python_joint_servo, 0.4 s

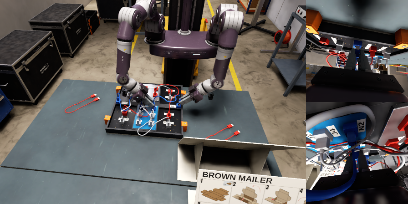R joints 20 44 34 85 -125 -48 22, 425 -179 95, 1 65 -76, -100 2 0, 14. L joints -7 52 19 105 -90 -45 6, 392 -8 94, -3 -71 -71, 100 -4 0, 14. Torso joints 777. Base. Camera 1189 -115 837, -72 -5 -69, -7 100 0
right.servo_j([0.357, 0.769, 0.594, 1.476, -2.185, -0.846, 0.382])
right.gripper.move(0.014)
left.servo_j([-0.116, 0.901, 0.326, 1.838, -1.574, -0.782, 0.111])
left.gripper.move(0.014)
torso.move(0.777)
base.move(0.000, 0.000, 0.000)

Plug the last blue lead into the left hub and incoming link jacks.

right.servo_j([0.350, 0.776, 0.598, 1.473, -2.182, -0.832, 0.381])
right.gripper.move(0.001)
left.servo_j([-0.129, 0.904, 0.331, 1.833, -1.556, -0.780, 0.096])
left.gripper.move(0.000)
